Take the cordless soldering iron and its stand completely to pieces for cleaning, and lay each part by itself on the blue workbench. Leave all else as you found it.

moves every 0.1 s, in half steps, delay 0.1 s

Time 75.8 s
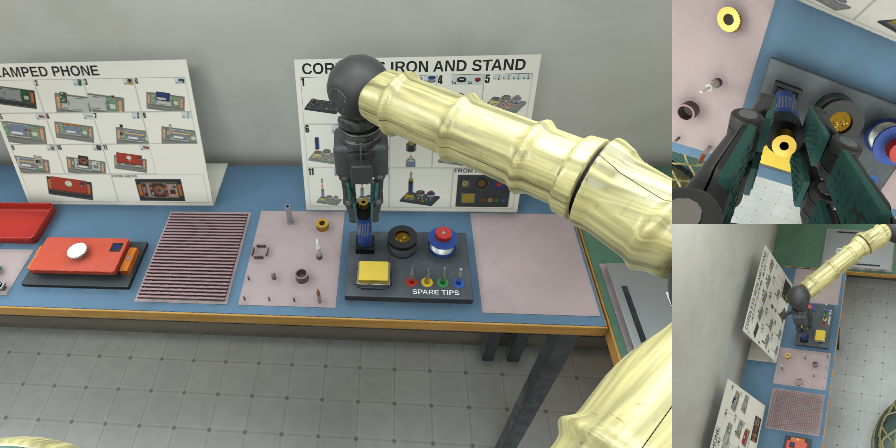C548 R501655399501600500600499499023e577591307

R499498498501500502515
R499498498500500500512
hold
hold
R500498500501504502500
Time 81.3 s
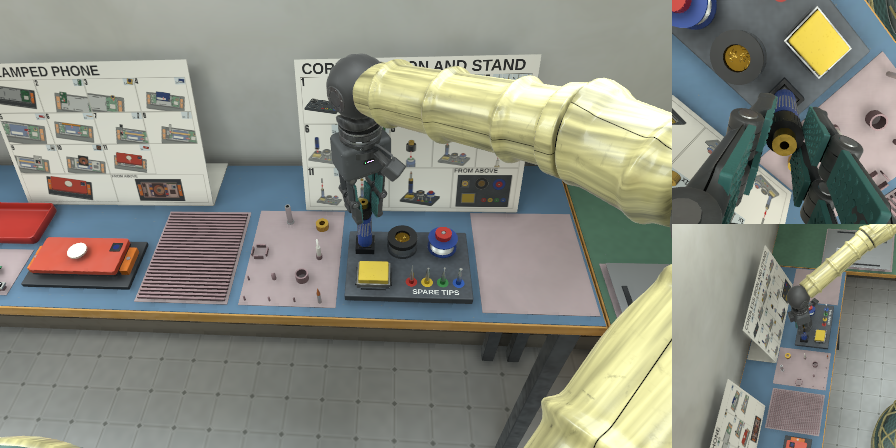C548 R501654400500600501418501443024e569570304

R500498497500396500500e521538504
R500498497500396500500
R500498497500396500500e518538506
R500498497500396500500
R502498499500396500500e515538506
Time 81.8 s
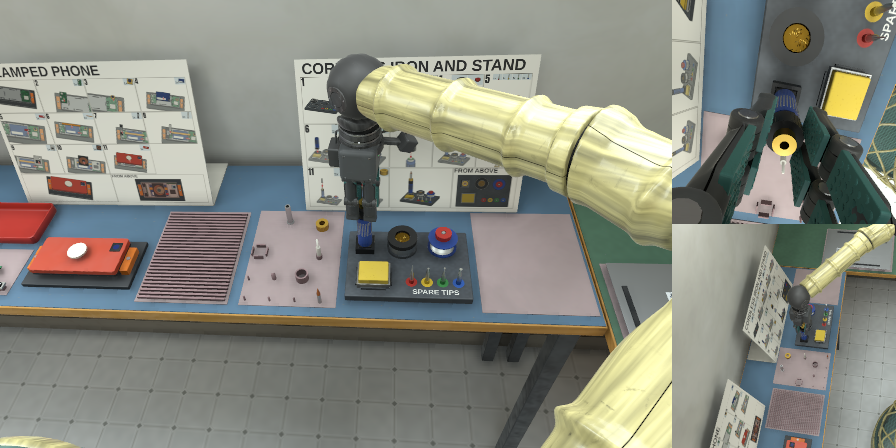C548 R501654399500600500501500400024e574580306

R502498499500396500500
R502498499500398500500e511532504
R500498500502398499500e511532504
R500498500502396499500
R500498500501396502500e510526503
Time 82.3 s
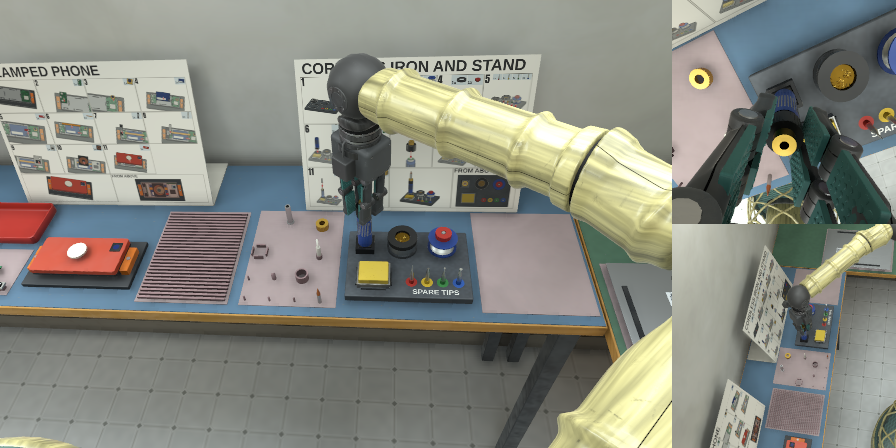C548 R501654399500600500582500443024e576588307

R500498500501398502500e509532505
R500498500501430502500
hold
R499498498502494499500
hold
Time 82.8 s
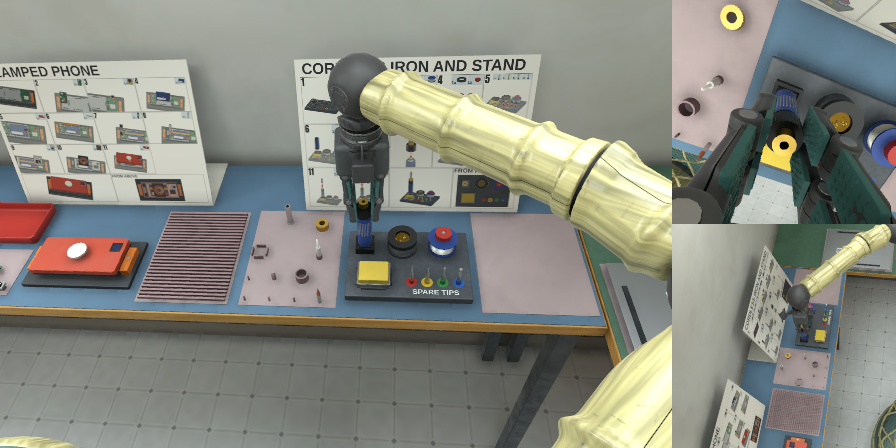C548 R501654399500600500600500500024e578592308

R500498500500500500514
R500498500500502500512
hold
hold
R497500500500502500500
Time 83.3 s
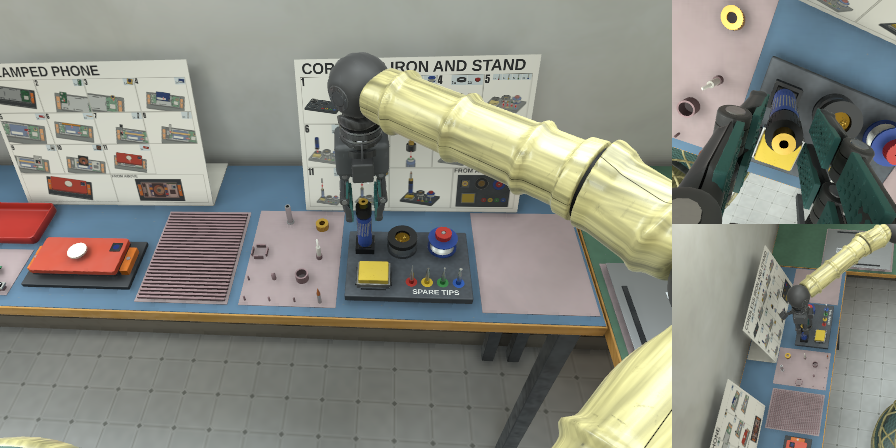C548 R501654399500600500600500500036e578592308

R497500500500534500500e499494498
R500500500500574500500
R500500500500598500500e493474495
R500498500500604500500e493476495
R500498500500604500500
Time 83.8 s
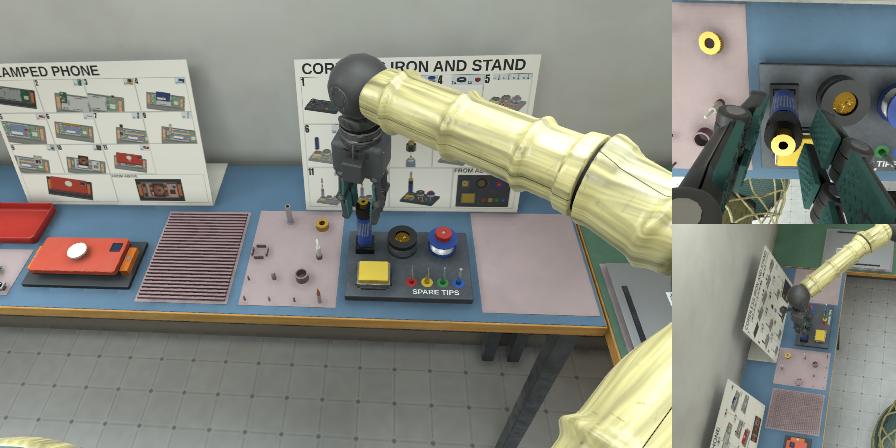C548 R501654399500600500585500447036e576587307

R500498500500602500500e489470496
R497498500498602501500
R500502500498604501500e488470497
R500498500499604498500e486468496
R499498498499604498500
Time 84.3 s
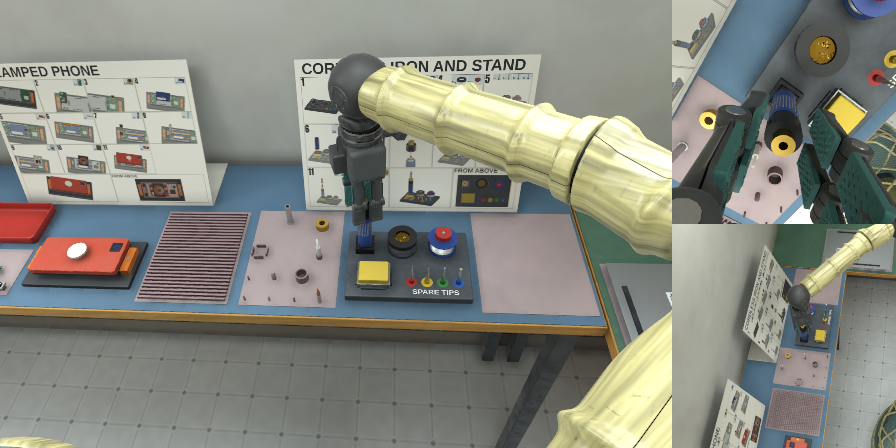C548 R501654399500600500505500400036e573579305

R498498501500604500500e483464495
R500498500500604500500
R500500500500602500500e483466495
R500500500500602500500
R500500500498604501500e476462496
